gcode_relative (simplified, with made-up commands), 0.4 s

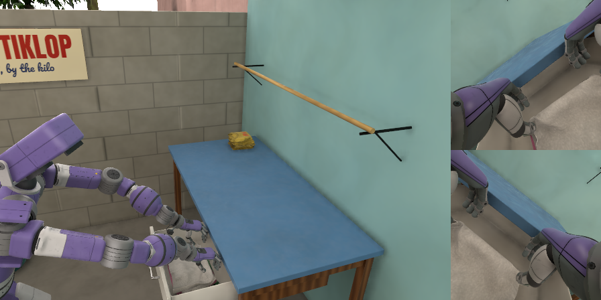R 725 -84 737, 23 1 -97, 97 9 23, 35, tips 15 22 124, 21 72 125, 4 71 125, -13 72 122. L 724 90 738, 24 -2 -97, -97 8 -24, 35, tips 15 -22 124, 21 -72 126, 4 -71 125, -13 -72 122. Base. Camera 399 -1145 1804, 31 85 -42, 94 -33 3

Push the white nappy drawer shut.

T1 G91 G1 X-12.3 Y0.0 Z26.6 A-0.2 B1.6 C-0.1 S36.8
T1 M100 (index) 0.0 1.1 0.0
T1 M100 (middle) 0.0 1.3 -0.1
T2 G91 G1 X-12.0 Y-0.2 Z25.8 A0.1 B1.6 C0.1 S36.0
T2 M100 (ring) 0.0 -1.2 0.1
